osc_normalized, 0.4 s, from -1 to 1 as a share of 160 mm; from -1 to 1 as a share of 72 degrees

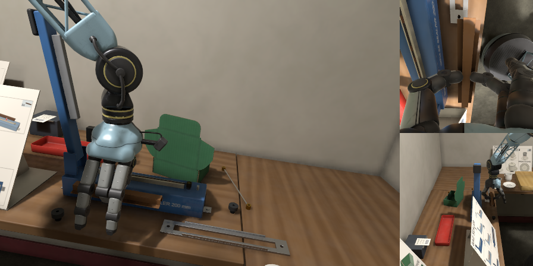R 578 -4 90, 0 0 -100, -94 -33 0, 12, tips 0 -19 157, 30 94 176, 0 17 159, -30 96 176. Camera 201 -344 437, 87 36 -34, 43 -90 12

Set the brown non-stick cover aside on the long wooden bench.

[-0.076, -0.003, -0.291, 0.000, 0.000, 0.000, 1.00, 0.000, 0.000, 0.000, 0.000, 0.000, 0.000, 0.000, 0.000, 0.000, 0.000, 0.000, 0.000]
